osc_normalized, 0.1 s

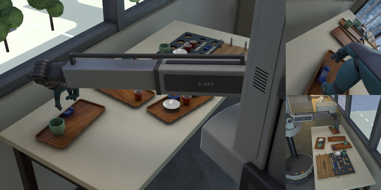R 674 450 889, 0 1 -100, 49 -87 0, 65, tips 15 8 121, 24 88 123, 6 87 123, -8 31 78, -18 32 70. Base. Camera -565 811 1755, 72 -42 -56, -51 -86 -2

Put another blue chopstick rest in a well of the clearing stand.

[0.002, 0.000, -0.017, 0.000, -0.001, 0.007, -0.40, 0.000, 0.000, 0.000, 0.000, 0.000, 0.000, 0.000, 0.000, 0.000, 0.000, 0.000, 0.000, 0.000, 0.000, 0.000, 0.000, 0.000, 0.000]
